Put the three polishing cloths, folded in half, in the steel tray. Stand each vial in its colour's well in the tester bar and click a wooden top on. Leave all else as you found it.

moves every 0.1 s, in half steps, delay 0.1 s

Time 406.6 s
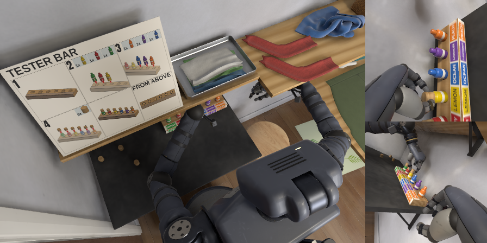C564 R593754408449585491414450513010t515529624i515565625m506543574r490540566l479539560e659724337 L511751393462591518456500410006t516468624i515437625m506455564r490457557l478459552e479734299

L500512500t501487496i502512496m500500499
L497514500t501485495i502514495
L497514500t502483495i502516495l500499499
L498510501t501490497i501507498
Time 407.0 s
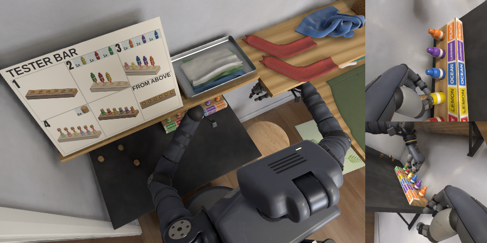C564 R593754408449585491414450513010t515529624i515565625m506543574r490540566l479539560e659724337 L511754393463591518456500410000t516459622i517447622m507455563r490457556l478458551e480734298

L498508501t500495499i500502500
L497510503t501492497i501505498
Lt501490496i501508497
Lt502487495i502511496
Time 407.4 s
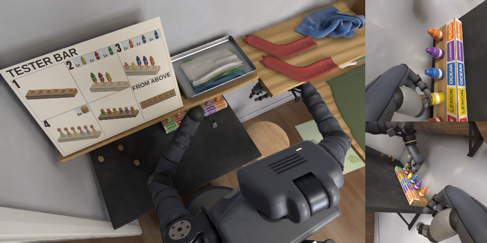C564 R593754408449585491415450513010t515529624i515565625m506543574r490540566l479539560e659724337 L512754393462591518456500410000t515458622i517447622m507455563r490457556l478458551e480734298

Lt502485494i502512495
Li502512495
hold
Lt501493497i501505498m500500502r500501502l501501502
L496508501t500509501i499491502m500501507r500501504l501501503
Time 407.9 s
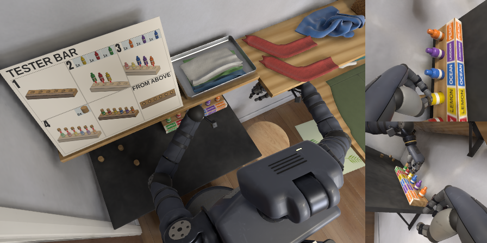C564 R593754408449585491415450513010t515529624i515565625m506543574r490540566l479539560e659724337 L512754393463591518456500410000t515458622i517448622m507455563r490457556l478458551e480734298

L496506501t500520502i498481503r500503507l501502507
L496502501t500521503i498481503m500501508r500502507l500501504
Lt500515501r500501505
L502494499t500505500l500500502
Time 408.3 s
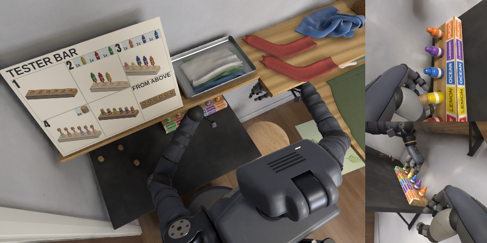C564 R593754408449585491414450514010t515529624i515565625m506543574r490540566l479539560e659724337 L511754393462591518456500410021t515478624i515428626m507457573r490460564l478460557e480735298

L502492499m500500502r500500502
hold
L500496500l500501501
L500496500
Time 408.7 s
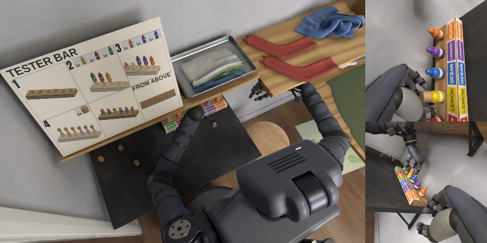C564 R593754408449585491414450513010t515529624i515565625m506543574r490540566l479539560e659724337 L511753393462591518456500410022t515479624i515427626m507457574r490460566l478460559e480734299

L500496500
hold
hold
L498500501
hold
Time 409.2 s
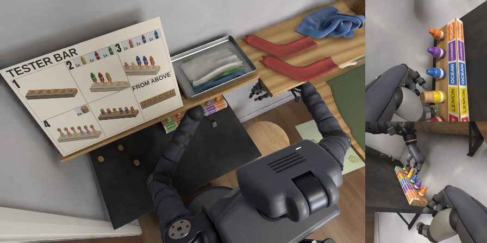C564 R593754408449585491414450513010t515529624i515565625m506543574r490540566l479539560e659724337 L511753393462591518456500410022t515479624i515427626m507457574r490460566l478461559e480734299

L498498501
L497498503
hold
hold
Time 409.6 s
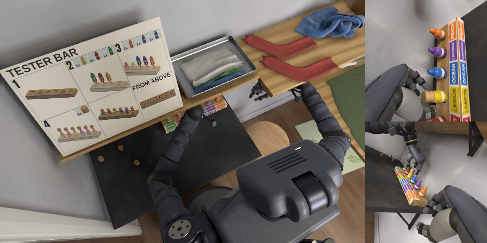C564 R593754408449585491414450513010t515529624i515565625m506543574r490540566l479539560e659724337 L511753394462591518456500410022t515479624i515427626m507457574r490460566l478461559e480734299

hold
Lt500496501i500506500
hold
Lt500496500i500506500
Lt499494500i500506500
Lt500495500i501506500
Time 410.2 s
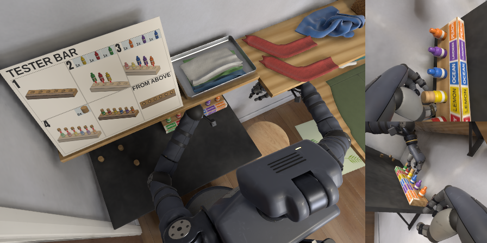C564 R593754408449585491414450513010t515529624i515565625m506543574r490540566l479539560e659724337 L511753394462591518456500410016t515476625i515433626m507457574r490460566l478461559e480734299

Lt500495500i501507500
Lt500499499i500502499
Lt501494498i501507498m500500499r500500499
Lt501488497i502511496m500500497r500500497l501500498
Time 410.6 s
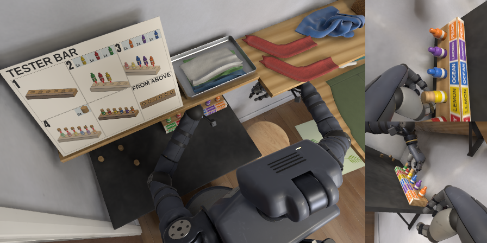C564 R593754408449585491414450513010t515529624i515565625m506543574r490540566l479539560e659724337 L511753394462591518456500410010t515472625i515438626m507457574r490460566l478461559e480734299

Lt501484496i502515495
Lt501485496m500500497r500500497l501499497
Lm500500497r500500497
Lm500500497r500500497l501500498
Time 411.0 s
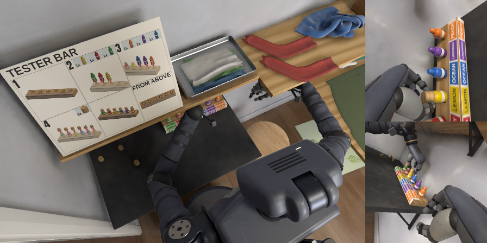C564 R593754408449585491414450513010t515529624i515565625m506543574r490540566l479539560e659724337 L511753394462591518456500410008t515471624i515439625m507457571r490460563l479460556e480734299

Lm500500497r500500497l500500498
hold
Lm500500497r500499497l500500498
hold
L500500500t502480494i503519493m500500497r500499498l500499498
L500502500t502479493i503521492
L500504500t502478493i504521492m500499498r500499499
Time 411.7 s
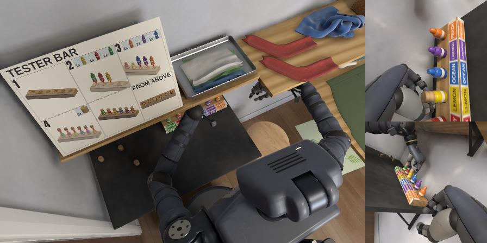C564 R593754408449585491414450513010t515529624i515565625m506543574r490540566l479539560e659724337 L511753394462591518456500410008t515471624i515439625m507456565r490459558l479459552e480734299

L500504500l500499499
L500506500
L499508498t503479493m500499499r499499499
L499510498
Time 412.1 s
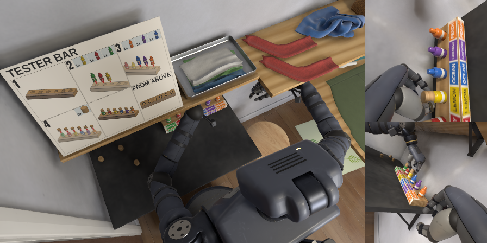C564 R593754408449585491414450513010t515529624i515565625m506543574r490540566l479539560e659724337 L511753394462591518456500410008t514470624i517439625m507455563r490458557l478458551e480734299

L499512498
L499512498
L499512498
Lt506479493r500499499
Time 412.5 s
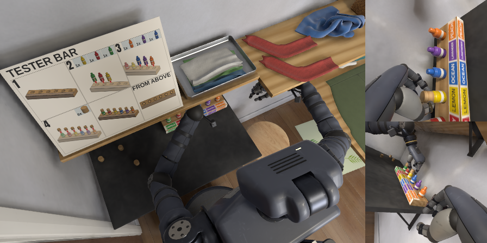C564 R593754408449585491414450513010t515529624i515565625m506543574r490540566l479539560e659724337 L511753394462591519456500410008t513470624i517439626m507455563r490458556l478458551e480734299

L497512500
hold
hold
Lt507479493
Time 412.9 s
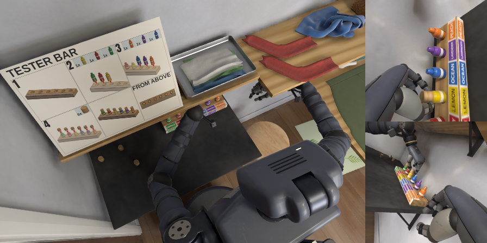C564 R593754408449585491414450513010t515529624i515565625m506543574r490540566l479539560e659724337 L511754394462591519456500410008t513470624i517439626m507455563r490457556l478458551e480734299

L497512500
L499514498
L499514498
hold
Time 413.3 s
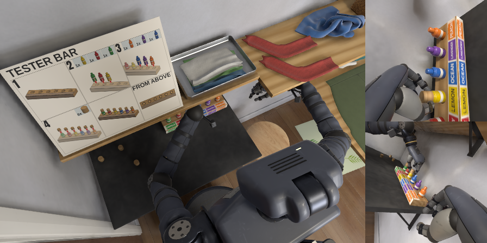C564 R593754408449585491414450513010t515529624i515565625m506543574r490540566l479539560e659724337 L511754394463591519456500410008t515470624i517439625m507455563r490457556l478458551e480734298

hold
hold
Lt506481494i502519493
L497506500t506482494i501518493
L499502498t505483495i501517494
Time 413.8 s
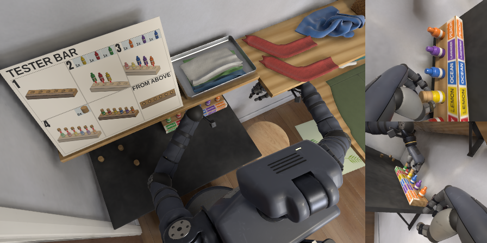C564 R593754408449585491414450513010t515529624i515565625m506543574r490540566l479539560e659724337 L511754394463591519456500410008t516470624i516439625m507455563r490457556l478458551e480734298

L499500498t505484495i502516494
L500496500i502515495
L500494500t502485495
L500494500t501485496
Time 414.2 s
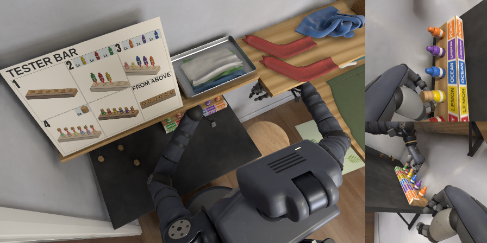C564 R593754408449585491414450513010t515529624i515565625m506543574r490540566l479539560e659724337 L511754394462591518456500410009t519470624i515439625m507455563r490457556l478458551e480734299

Lt499486496
hold
L500498500
hold
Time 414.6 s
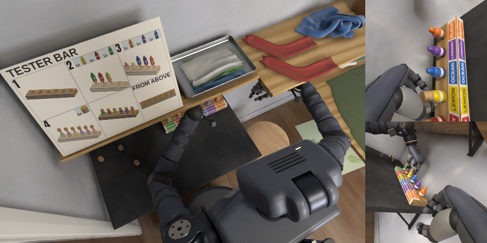C564 R593754408449585491414450513010t515529624i515565625m506543574r490540566l479539560e659724337 L510753394462591518456500410009t518470624i515439625m507455563r490457556l478458551e479734299

hold
L500502500
hold
L500504500t498486496
L500504500
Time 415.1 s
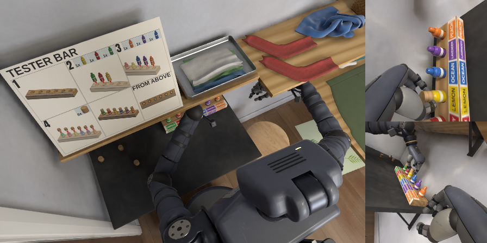C564 R593754408449585491414450513010t515529624i515565625m506543574r490540566l479539560e659724337 L510753394462591518456500410009t518470624i515439625m507455563r490457556l478458551e480734299

hold
hold
L499500498
hold
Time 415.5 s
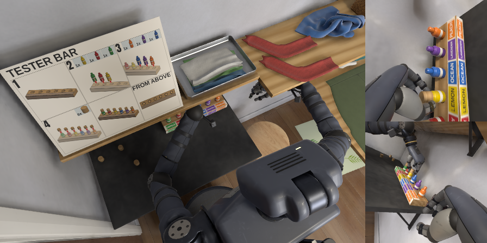C564 R593754408449585491414450513010t515529624i515565625m506543574r490540566l479539560e659724337 L511754394462591518456500410009t516470624i515439625m507455563r490457556l478458551e480734299

Lt500487497i502513496
Lt500494499i501506499
Lt501500500i500499500
Lt500502500i500499500
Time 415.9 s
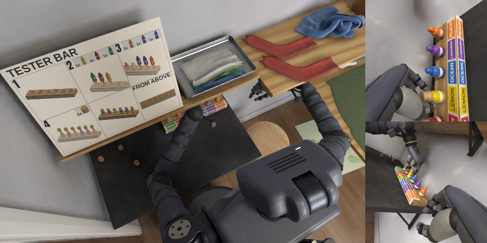C564 R593754408449585491414450513010t515529624i515565625m506543574r490540566l479539560e659724337 L510754394462591518456500410009t516471624i515438626m507455563r490457556l478458551e479734298

Lt500503500i500498500
Lt500504500i500497500
Lt500507500i500492500m500500502r500501502l500501501
Lt500504500m500502506r500502506l501502505
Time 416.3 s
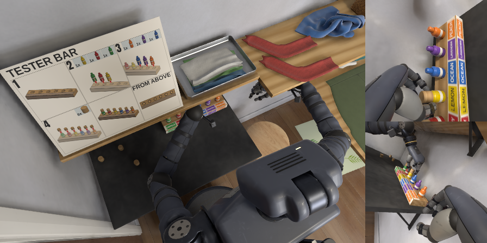C564 R593754408449585491414450513010t515529624i515565625m506543574r490540566l479539560e659724337 L510754394462591518456500410017t516476625i515433626m507455563r490457556l478458551e479734298

Lm499501506r500501505l500501504
Lt499500500m499500506r500501503l501502504
Lm500500506r500502504l501502503
Lm500501504l501501503
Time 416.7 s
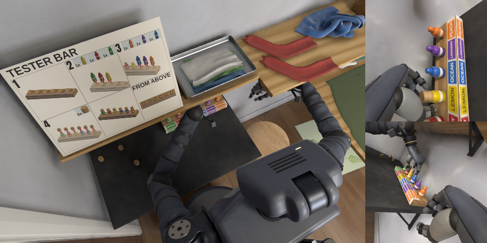C564 R593754408449585491414450513010t515529624i515565625m506543574r490540566l479539560e659724337 L510754394462591518456500410021t515478625i515428626m506456571r490460562l479461557e479734298

Lm500500502
Lm500500501r500500502
Lm500500501l500500501
Lr500499501
Lr500499501
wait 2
L507488496
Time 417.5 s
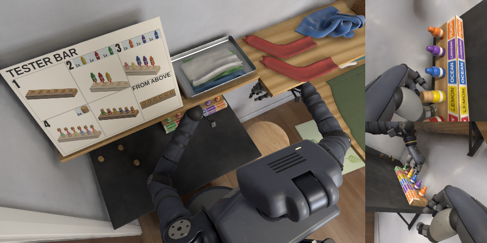C564 R593754408449585491414450513010t515529624i515565625m506543574r490540566l479539560e659724337 L510754394462591518456500410021t515478625i515428626m506457574r490460566l479461559e479734298

L516476492
L524468482
L527468473
L510484463
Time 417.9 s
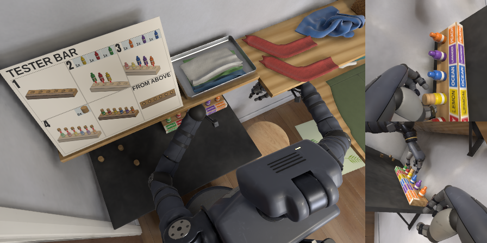C564 R593754408449585491414450513010t515529624i515565625m506543574r490540566l479539560e659724337 L514749391463591518456500410021t515478625i515428626m506457574r490460566l479461559e481734299

L490502456
L476510452
L473512449
L474514454
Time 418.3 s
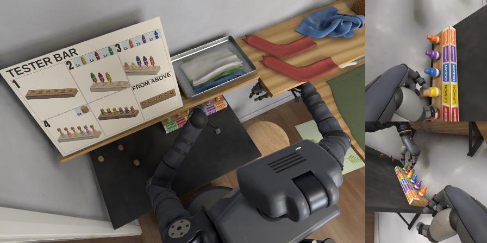C564 R593754408449585491414450513010t515529624i515565625m506543574r490540566l479539560e659724337 L512749381463591519456500410021t515478625i515428626m506457574r490460566l479461559e476738291

L478512461
L483510470
L488508479
L493504488
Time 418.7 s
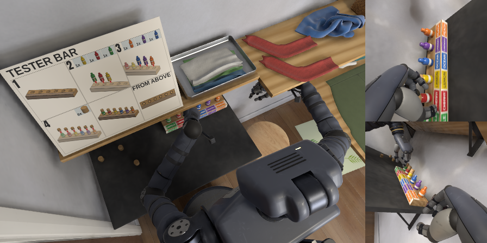C564 R593754408449585491414450513010t515529624i515565625m506543574r490540566l479539560e659724337 L508751374463591518456500410021t515478625i515428626m506457574r490460566l479461559e472740285

hold
hold
hold
hold
L495500497499500498500
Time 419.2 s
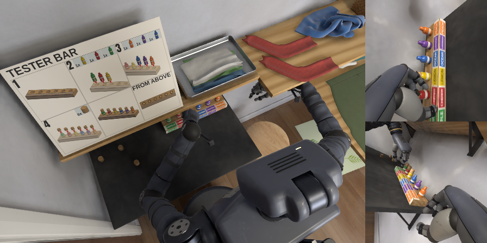C564 R593754408449585491414450513010t515529624i515565625m506543574r490540566l479539560e659724337 L507752372462591518456500410021t515478625i515428626m506457574r490460566l479461559e472741284

L484502490499498496500e500510484
L472504482499498493500e504520468
L461506472499498490500e507526455
L448508466499498490500e509528443
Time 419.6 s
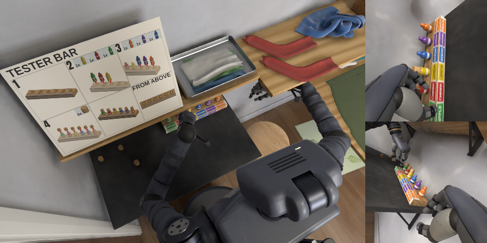C564 R593754408449585491414450514010t515529624i515565625m506543574r490540566l479539560e659724337 L503752369466593517457501410021t515478625i515428626m506457574r490460566l479461559e472743280

L434512456499496490500e512528433
L421514446501496492500e512526424
L413514437502494496500e513524419
L411514428502492499500e516520416
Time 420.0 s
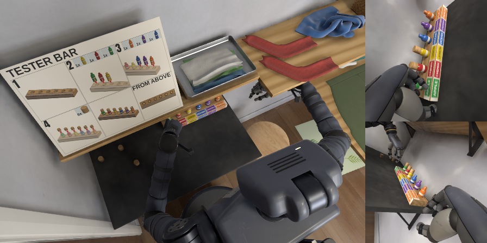C564 R593754408449585491414450513010t515529624i515565625m506543574r490540566l479539560e659724337 L485755357473595517460505408021t515478625i515428626m506457574r490460566l479461559e475750261

L409514420501492504500e516514416
L411512418499492508500e514508418
L419510419499494508500e514502423
L429506424499494511500e513500432
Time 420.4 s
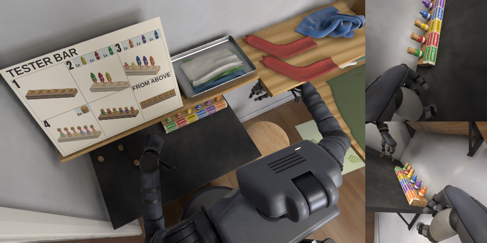C564 R593754408449585491414450513010t515529624i515565625m506543574r490540566l479539560e659724337 L465758339468593516465504406021t515478625i515428626m506457574r490460566l479461559e478752242

L441502432497496513500e511498444
L455498446498496510500e508496457
L472498463498498507500e505496472
L485500482
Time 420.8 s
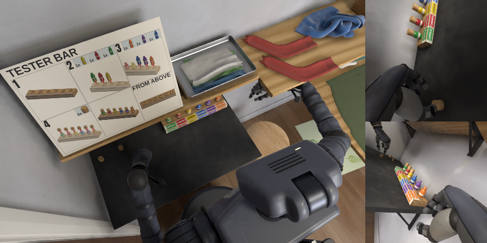C564 R593754408449585491414450513010t515529624i515565625m506543574r490540566l479539560e659724337 L455758327461591514468501405021t515478625i515428626m506457574r490460566l479461559e479752233

L495500494
L500500500498498501500
hold
hold
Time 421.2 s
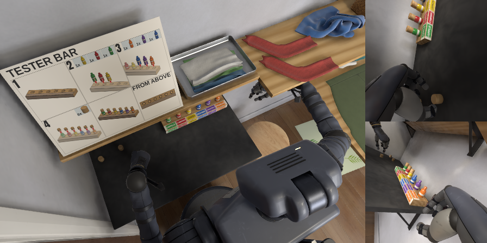C564 R593754408449585491414450513010t515529624i515565625m506543574r490540566l479539560e659724337 L454758326460591513468500405021t515478625i515428626m506457574r490460566l479461559e480751231

L494506502
L490516506
L486524509
L485526510
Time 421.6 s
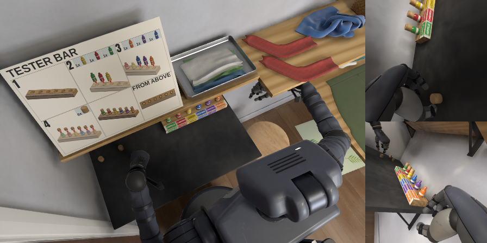C564 R593754408449585491414450513010t515529624i515565625m506543574r490540566l479539560e659724337 L452760327460591513468500405021t515478625i515428626m506457574r490460566l479461559e480751231

L487522506
L491514505501502502500
hold
L500502500
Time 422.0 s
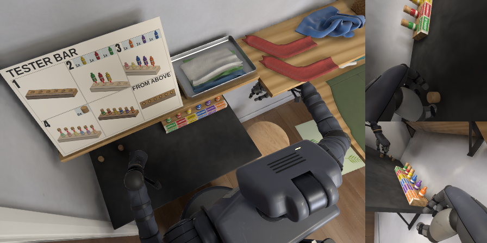C564 R593754408449585491414450513010t515529624i515565625m506543574r490540566l479539560e659724337 L450764328460590514467500406021t515478625i515428626m506457574r490460566l479461559e479751231

hold
hold
L498504501
L497508500
L497512500
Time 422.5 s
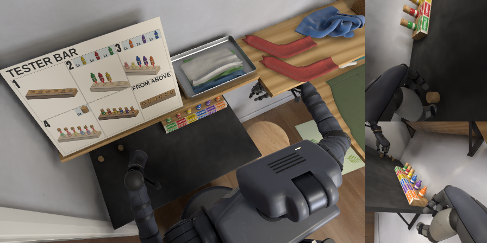C564 R593754408449585491414450513010t515529624i515565625m506543574r490540566l479539560e659724337 L449765328460590514467500406021t515478625i515428626m506457574r490460566l479461559e479751231

L496512501
L497510503
L498508501
hold
